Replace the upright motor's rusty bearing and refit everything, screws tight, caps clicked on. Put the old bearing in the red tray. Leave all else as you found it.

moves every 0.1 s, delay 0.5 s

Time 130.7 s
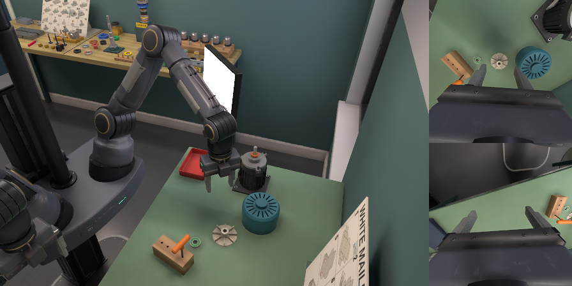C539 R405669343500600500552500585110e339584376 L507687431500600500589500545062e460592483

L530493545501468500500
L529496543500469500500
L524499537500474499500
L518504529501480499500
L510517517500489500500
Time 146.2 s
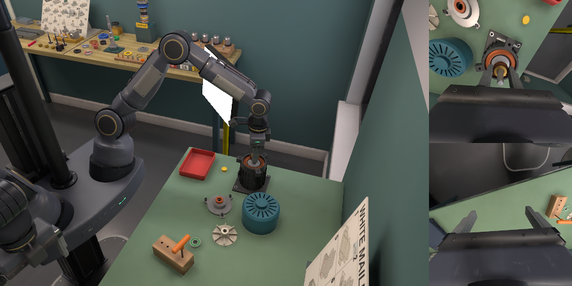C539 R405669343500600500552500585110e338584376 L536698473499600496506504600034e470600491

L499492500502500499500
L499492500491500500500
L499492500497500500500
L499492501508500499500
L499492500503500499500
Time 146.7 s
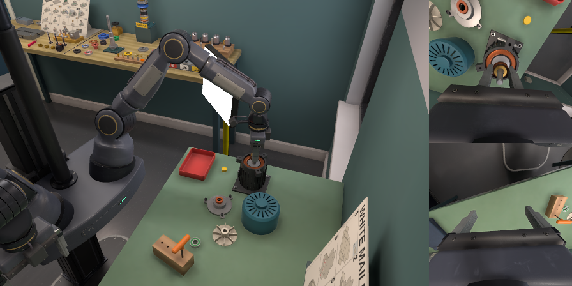C539 R405669344500600500552500585110e338584376 L536698473499600501507499600034e470600489

L499492500492500500500
L499492500497500500500
L499492501508500499500
L499492500502500499500
L499492500492500500500
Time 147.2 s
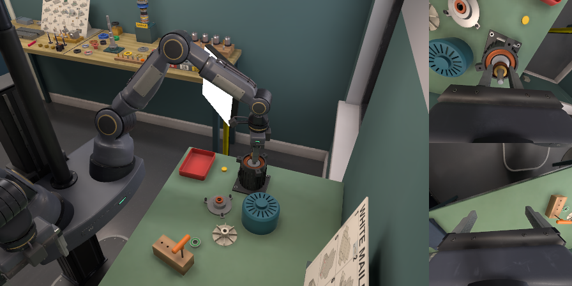C539 R405669343500600500552500585110e339584376 L536697473500600504507496600034e470600489

L499492500497500500500
L499492501508501499500
L499492500502501500500
L499492500492500500500
L499492500498500500500
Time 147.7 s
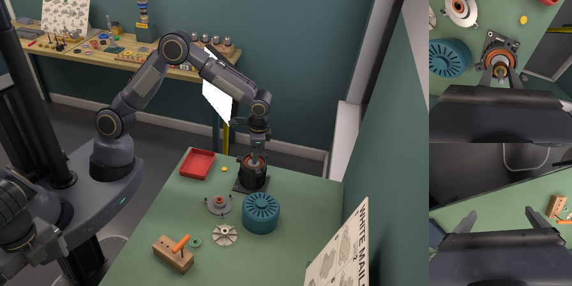C539 R405670343500600500552500585110e339584376 L536697473500600502506498600034e469600489

L499493501509500499500
L499500500502500500500
L499501500491500501500
L498501501497500500500
L498501501509500499500
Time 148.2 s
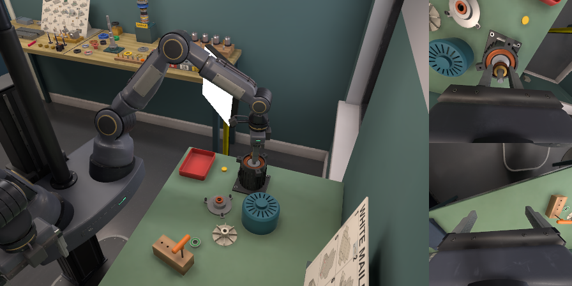C539 R405669343500600500552500585110e339584376 L536695473500600496507504600034e469599491

L499501500507500500500
L499501500497500501500
hold
hold
L498502500
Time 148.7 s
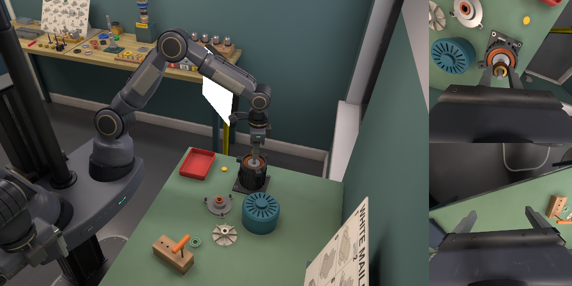C539 R405670343500600500552500585110e339584376 L536694473501600500507500600034e468599489

hold
L498501500
L498496500
L498489500
L497483500
L497479499
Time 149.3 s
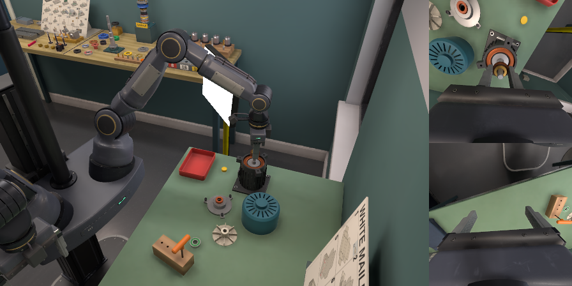C539 R405670343500600500552500585110e339584376 L536694473500600501506499600034e469599490

L498476499
L497476501
L490481505
L480491509
L470504514
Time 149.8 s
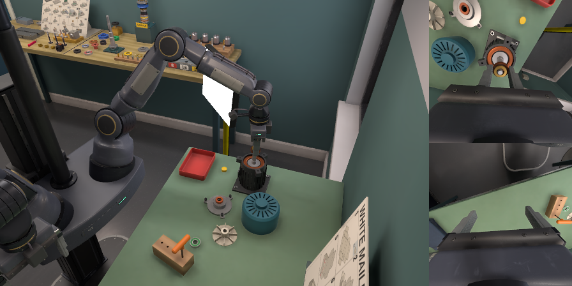C539 R405669343500600500552500585110e339584376 L536687473500600500506500600034e466597490

L462515517
L459522519
L459525519
L458528520
L459528519
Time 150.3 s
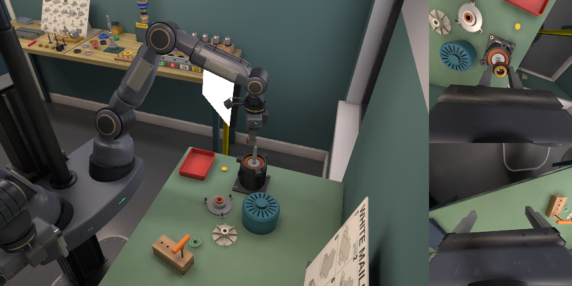C539 R405669343500600500552500585110e339584376 L529681476500600500507500600034e458592494

L460526519
L459527519
L459527519
L461526518
L467523515
